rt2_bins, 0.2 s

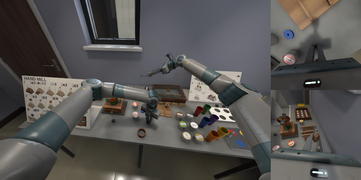R 854 -53 270, 32 76 -57, 92 -39 0, 27. L 544 -55 14, 0 0 -100, -53 -85 0, 13. Base. Camera 144 7 638, 78 8 -62, 10 -100 0

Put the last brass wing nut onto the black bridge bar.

0 128 128 128 128 128 128 255 128 128 150 128 128 128 253 128 128 128
